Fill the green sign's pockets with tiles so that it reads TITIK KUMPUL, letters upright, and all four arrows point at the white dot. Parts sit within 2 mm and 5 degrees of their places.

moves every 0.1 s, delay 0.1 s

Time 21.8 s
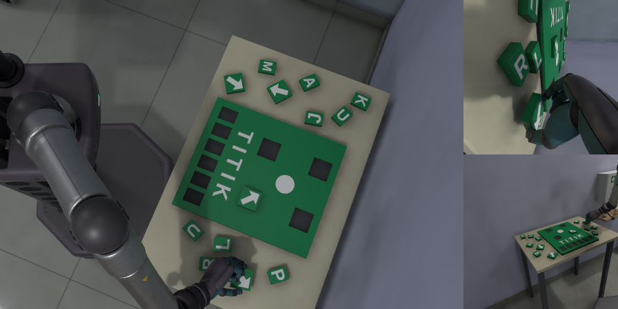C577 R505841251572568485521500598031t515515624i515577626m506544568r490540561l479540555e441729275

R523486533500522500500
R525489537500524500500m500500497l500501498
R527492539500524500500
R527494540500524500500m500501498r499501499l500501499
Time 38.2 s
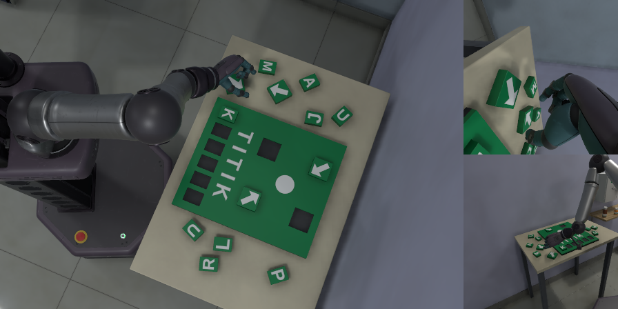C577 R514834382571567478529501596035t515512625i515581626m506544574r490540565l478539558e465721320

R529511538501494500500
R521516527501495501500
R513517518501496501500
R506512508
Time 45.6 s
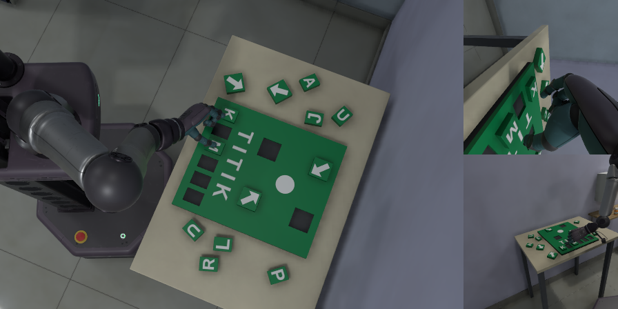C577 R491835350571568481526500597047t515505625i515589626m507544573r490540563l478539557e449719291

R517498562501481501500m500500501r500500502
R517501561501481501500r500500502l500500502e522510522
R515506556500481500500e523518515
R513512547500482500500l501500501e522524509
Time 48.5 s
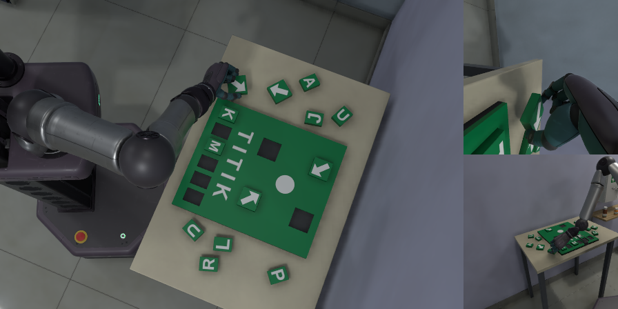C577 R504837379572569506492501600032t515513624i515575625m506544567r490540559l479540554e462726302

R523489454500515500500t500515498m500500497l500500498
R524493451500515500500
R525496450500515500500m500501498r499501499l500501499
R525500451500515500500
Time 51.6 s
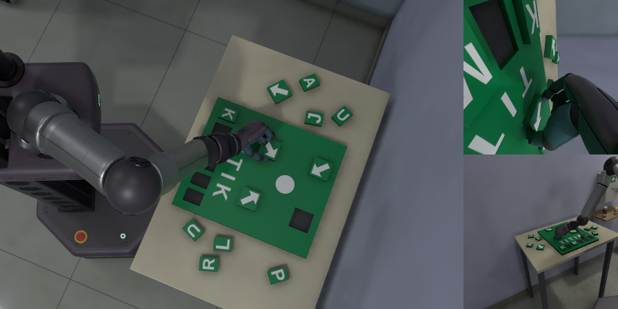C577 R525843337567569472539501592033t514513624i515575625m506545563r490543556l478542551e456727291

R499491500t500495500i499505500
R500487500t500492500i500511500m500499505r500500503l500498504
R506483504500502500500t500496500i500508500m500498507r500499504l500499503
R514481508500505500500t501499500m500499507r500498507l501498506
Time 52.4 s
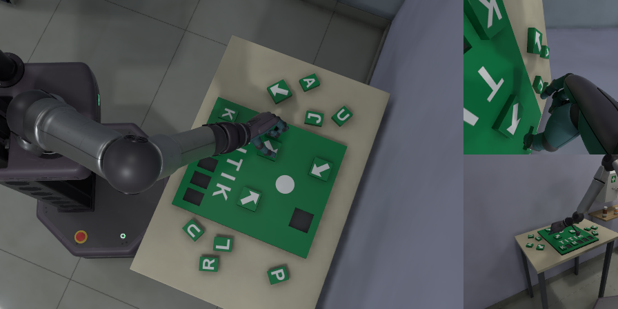C577 R533835340564569466546501589044t515506624i515587625m506543573r490541563l478540557e458721300

R555497528499513498500r500500502e526508558
R557498529499512498500r500500502l501500501
R557501529499513498500r500500501
R556503528499512498500
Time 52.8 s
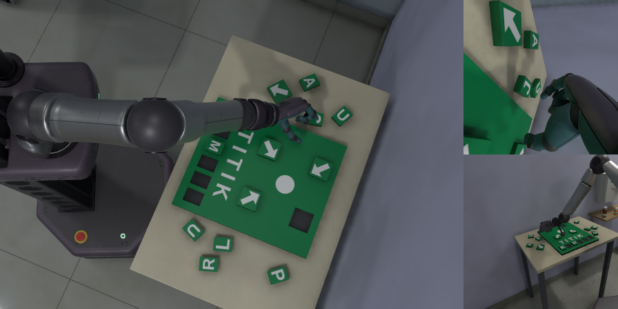C577 R552834349559568456559501581044t515506624i515587625m506543574r490541566l478540559e467723319

R551507526499512498500
R544512523500511498500e514532555
R532515517500509498500e512533543
R521517511500507499500e509529529
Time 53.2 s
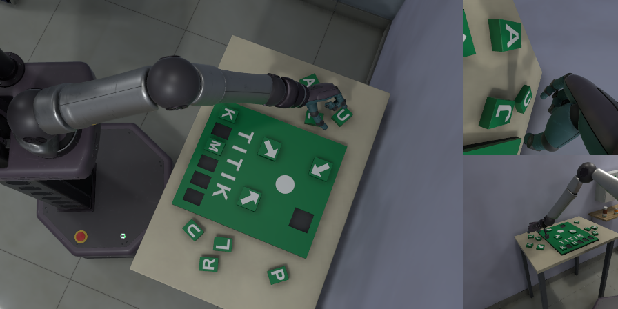C577 R571836358553566447570500571044t515506624i515587625m506543574r490540566l479540559e473731341

R510512505e506520516
R504506501e503511507
Re501504502
hold
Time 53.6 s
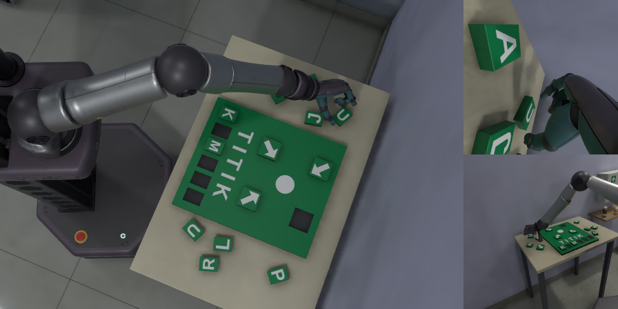C577 R577841361550566444574500567044t515506624i515587625m506543574r490540566l479540559e475739349

hold
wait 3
R499499498
hold
hold
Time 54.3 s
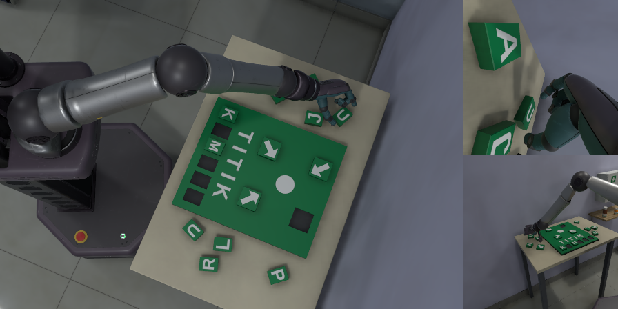C577 R577841361550566444574500567044t515506624i515587625m506543574r490540566l479540559e475739349

hold
R499505499t500505500i500495500
R498510499
R498512499t500505500i500495500
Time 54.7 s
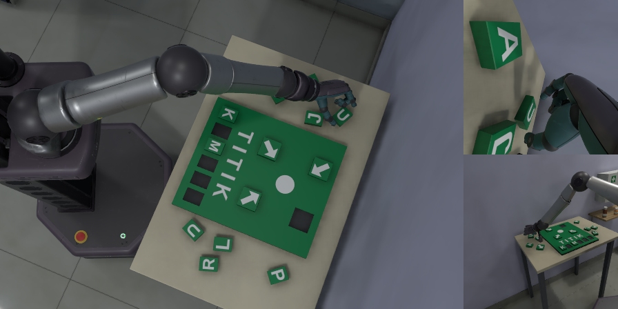C577 R577842360550566444574500567040t515509624i515584625m506543574r490540566l479540559e476739349

R499508499t500504500i500495500
Rt500504500i500495500
Rt500504500i500495500
Rt500504500i500495500
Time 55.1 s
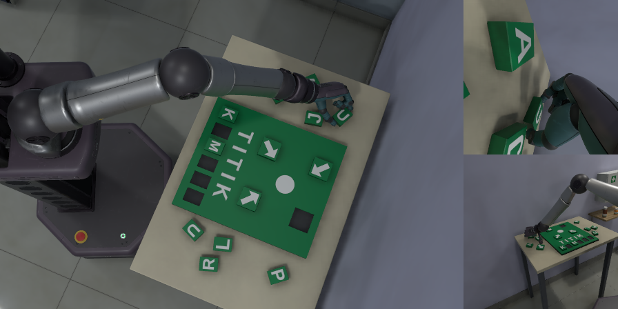C577 R577845360550566444574500567032t515514624i515578625m506543574r490540566l479540559e477742349

Rt500504500i500495500
Rt501502500i501497500
Rt501508500i501492499m500500498r500500498l500500499
Rt501513498i502487497m500500497r500500497l500500497
R499498499t501514498i502486497m500500497r500500497
R499493499t501516497i502485497m500500497r500500497l501500498
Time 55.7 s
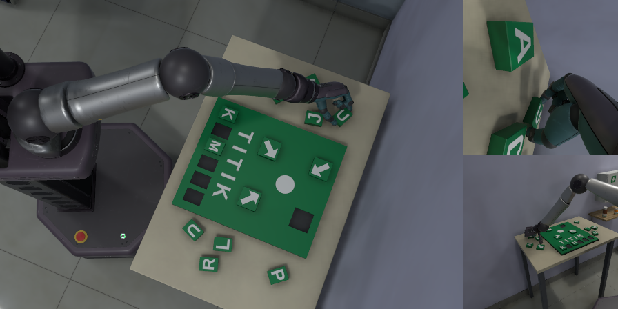C577 R577845360550566444574500567028t515516624i515574625m506543572r490540564l479540557e477742349

R498487499500501500500m500500497r500500497l501501498
R492482498500504500500m500500497r500500497l501501498e494485505
R483479498500508500500i501485497m500500497r500500497l500500498e490479510
R472479497500514500500t501515498m500500497r500500497l500500498e487476516
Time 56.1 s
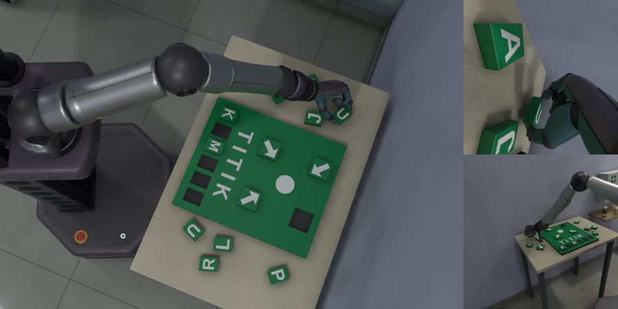C577 R575841360549566443576500565027t515516624i516574625m507543568r490540560l479541554e475739349

R460481496500519500500e484474520
R450485493499522500500m500500497r500501498l500501498e483474519
R442488492499523500500
R438492491499523500500
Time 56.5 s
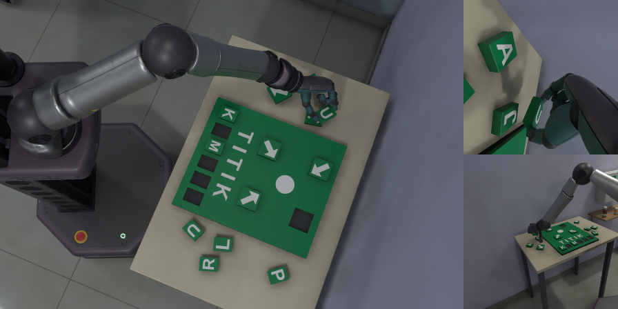C577 R561835359536566434588499547028t515516624i515574625m507543565r491541558l479541552e470729355

R436494491500523500500m500501499r499501499l500501499
R436497491500523500500
R437498491500523500500
R437500491500523501500m500501499r500501499
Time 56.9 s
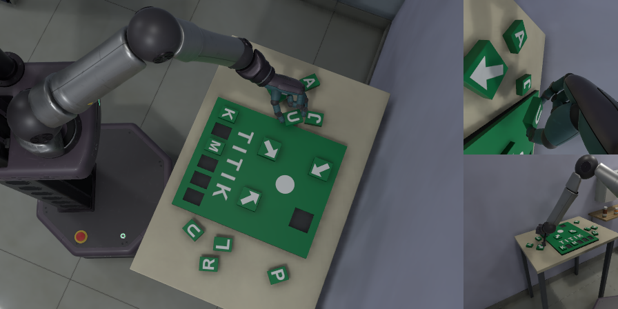C577 R541833356519566427597499525028t515516624i515574625m507544563r490542557l478542551e464722360

R437501491500523501500
R437503491500523501500
R438504491499524500500
R442505491499524500500
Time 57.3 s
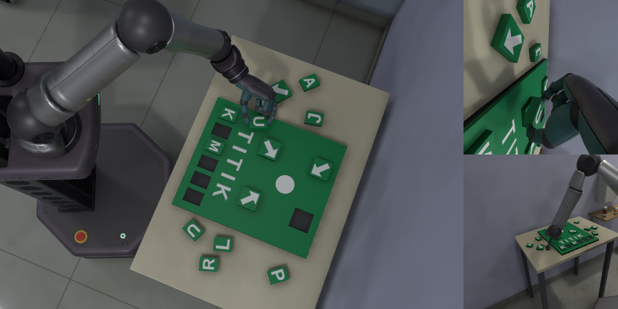C577 R516833353496566425600499494029t515516624i515574625m507545562r490542556l478542551e461718363

R447506492499523500500
R457509493500520500500
R468513495500517501500
R480514497500511501500
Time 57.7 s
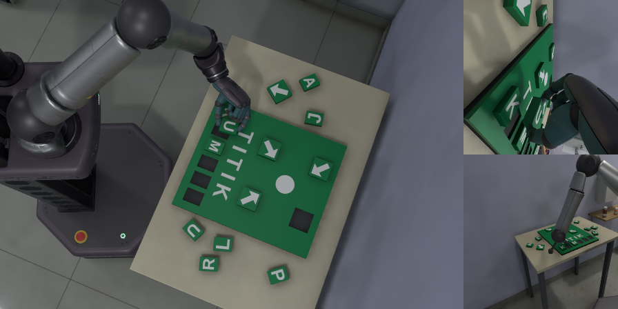C577 R499835351479566428596499471029t515516624i515574625m507545562r490542556l478542551e460719365

R491513498500506500500
R496508498
R499504499500501500500
hold
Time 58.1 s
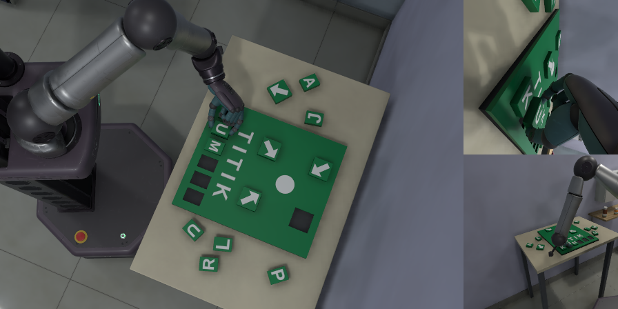C577 R494840350472566430592499462029t515516624i515574625m507545562r490542556l478542551e462723366

hold
R499499499
hold
R499502500500501501500
R499506501501501502500
R500507501
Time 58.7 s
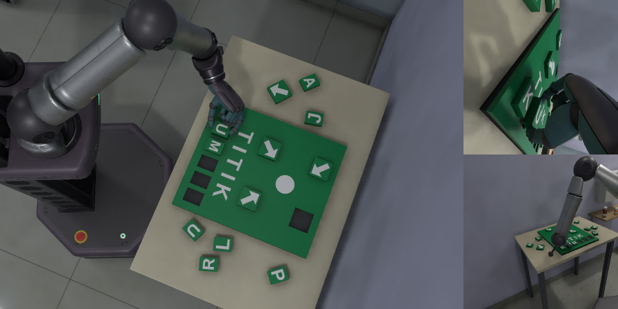C577 R494840350471565430592500461029t515516624i515574625m507545562r490542556l478542551e463723366

R499505500500501501500
R499504500
R499505500
R499504499
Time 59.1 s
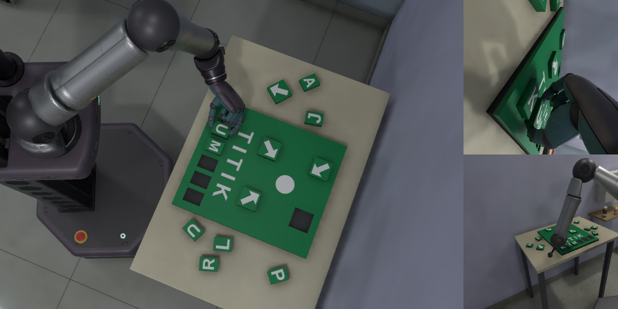C577 R494842351469565431592501460028t513516624i514574625m507545562r490542556l478542551e464725366

R499503499
hold
R499502500
hold
Rt504516498r500501500
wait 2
R499499500
R499497500
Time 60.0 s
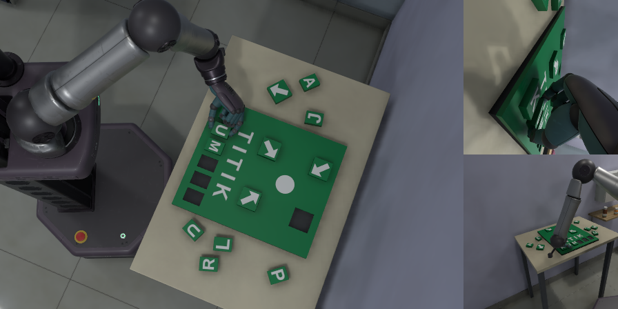C577 R494843350469565431592501460029t513516624i514574625m507545562r490543556l478542551e464726367

R499497500501500500500
R500497501
hold
hold
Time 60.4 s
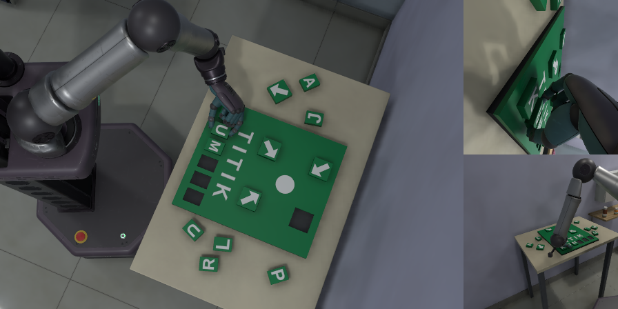C577 R494842350469565431592501460028t515516624i515574625m507545562r490543556l478542551e464725366

hold
R499501501500500500500
R498503502500500501500
R498504502
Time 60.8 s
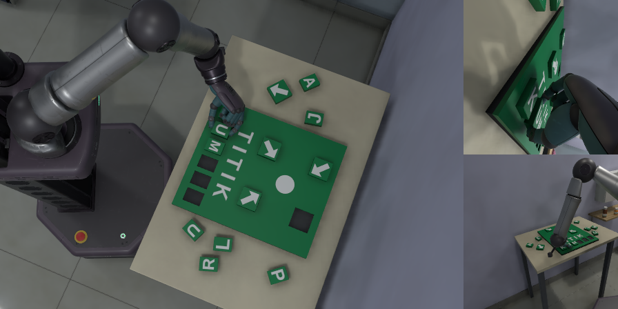C577 R494842351469565431591501460028t514516624i515574625m507545562r490543556l478542551e464725366

R498504502
R498504501500500500500
R498505501t505514497
R498505500
